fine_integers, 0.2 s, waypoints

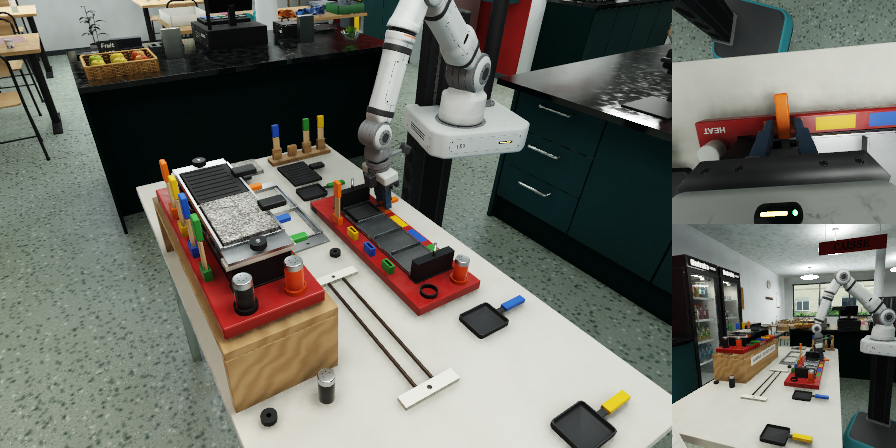R 316 -338 52, -6 19 -98, 95 31 0, 29. Base. Camera 1370 -705 719, -81 17 -56, 21 98 0
31619,-33801,5171,-17438,-24130,-1785,2886,0,0,0

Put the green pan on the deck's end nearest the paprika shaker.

31619,-33801,11171,-17511,-23983,-1840,3886,-3,0,-2
